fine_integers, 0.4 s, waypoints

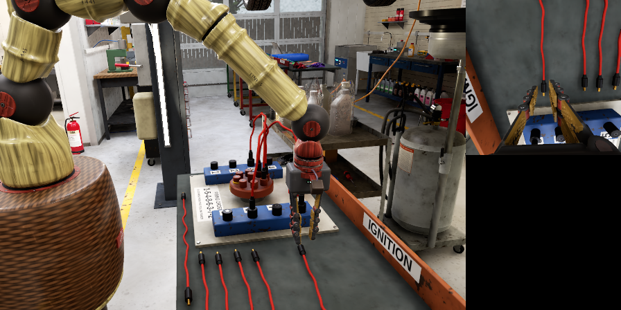R 673 -77 73, 0 5 -100, -100 -3 0, 26. Base. Camera 479 -814 548, 3 94 -34, 100 -5 -4
67310,-7719,7265,-22268,21674,572,2606,0,0,0

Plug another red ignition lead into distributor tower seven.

67123,-7329,2000,-21759,22092,644,2607,-14,12,1
